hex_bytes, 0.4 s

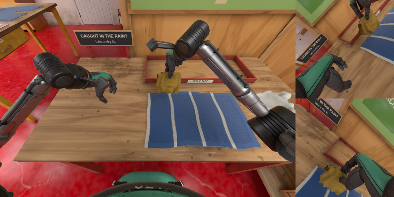R 95 325 405, -1 100 1, -3 -1 100, 7, tips 14 25 124, 24 47 124, 6 47 125, -10 43 56, -22 41 51. L -159 354 298, 0 100 0, -31 0 -95, 40, tips 15 -19 124, 23 -74 125, 6 -74 125, -10 -40 66, -21 -39 59. Base. Head 0 46. Camera 1316, 0 78 62, 100 0 0

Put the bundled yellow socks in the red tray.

800800800800800800FFF8008008008008008008008008008008008008008008008008008008008008009648008008008008008008008008008008008008008008008173FC81E800800
